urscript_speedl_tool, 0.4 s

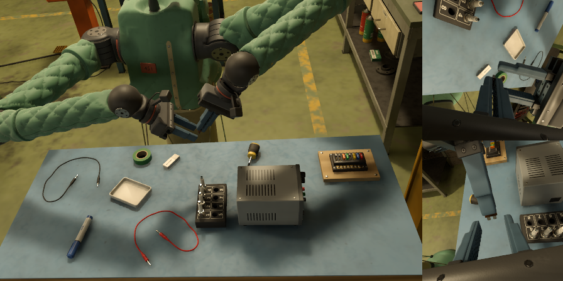R -136 744 875, 76 64 6, 7 0 -100, 36. L -105 729 878, -59 81 -5, -80 -59 -6, 4. Camera 928, -7 66 74, 99 11 0

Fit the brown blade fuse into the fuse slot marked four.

speedl(in_tool([0.000, -0.001, -0.123, 0.00, 0.00, 0.00]), a=5) # right
rq_move(171) # right
speedl(in_tool([0.018, -0.151, -0.127, 0.26, -0.02, 0.05]), a=5) # left
rq_move(255) # left
